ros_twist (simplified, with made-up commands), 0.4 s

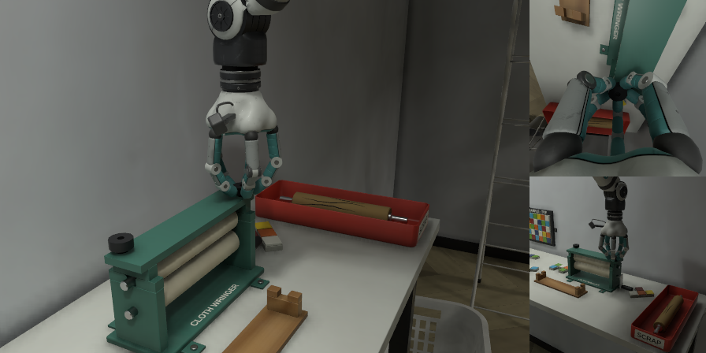R 679 -114 150, 0 0 -100, 72 -69 0, 23, tips 0 -19 145, 18 -6 145, 13 15 146, -11 16 145, -18 -7 145. Camera 327 531 409, 41 -85 -32, -90 -43 0

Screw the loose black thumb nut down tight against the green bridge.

twist: {linear: {x: 0.001, y: 0.001, z: 0.000}, angular: {x: 0.00, y: 0.01, z: -1.92}}
gripper: {position: 0.008}
thumb: {thumb_x: 0.000, thumb_y: 0.000, thumb_z: 0.000}
index: {index_x: 0.000, index_y: 0.000, index_z: 0.000}
middle: {middle_x: 0.000, middle_y: 0.000, middle_z: 0.000}
ring: {ring_x: 0.000, ring_y: 0.000, ring_z: 0.000}
little: {little_x: 0.000, little_y: 0.000, little_z: 0.000}
